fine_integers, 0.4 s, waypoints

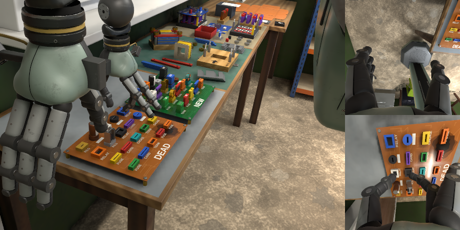R 534 -95 72, -1 -1 -100, -100 3 1, 28, tips 0 -24 145, 23 100 132, 0 22 147, -23 102 129. L 399 270 216, 0 0 -100, 0 -100 0, 126, tips 0 76 145, 23 -74 147, 0 -74 147, -23 -74 147. Base. Camera 179 535 471, 27 -82 -51, -93 -36 8
53425,-9517,7241,21858,-22432,32,2795,0,-2365,14506,2303,9995,13155,0,2201,14686,-2303,10239,12938,39899,26979,21589,-31416,-8,36,12610,0,7574,14486,2303,-7404,14656,0,-7404,14656,-2303,-7404,14656,0,0,0

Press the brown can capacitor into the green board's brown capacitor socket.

55898,-2936,6252,21931,-22558,146,2811,0,-2399,14432,2303,10311,12847,0,2189,14692,-2303,10252,12969,39903,27023,21559,-31414,-12,28,12610,0,7574,14486,2303,-7404,14656,0,-7404,14655,-2303,-7404,14655,5,5,1
